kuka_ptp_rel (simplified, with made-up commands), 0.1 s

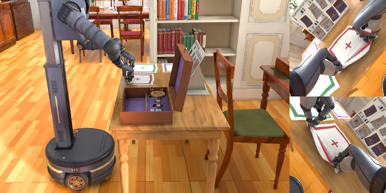R joints 56 23 -112 106 8 -66 93, 391 -2 16, -1 0 -100, 94 35 -1, 0, tips 14 37 126, 24 50 126, 6 50 126, -10 43 56, -22 42 51. L joints -12 21 -18 119 12 -64 7, 397 160 46, 0 0 -100, -94 33 0, 0, tips 15 -39 125, 22 -46 124, 7 -47 126, -10 -43 56, -22 -42 51. Torso joints 770. Base. Camera 500 -2034 742, 0 92 -39, 100 -1 -2

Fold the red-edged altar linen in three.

R: PTP_REL {A1 0.23, A2 0.27, A3 0.10, A4 0.37, A5 0.18, A6 -0.06, A7 -0.15}
L: PTP_REL {A1 0.16, A2 -0.02, A3 0.00, A4 0.08, A5 0.03, A6 -0.22, A7 0.01}
L: GRIP(0.5)
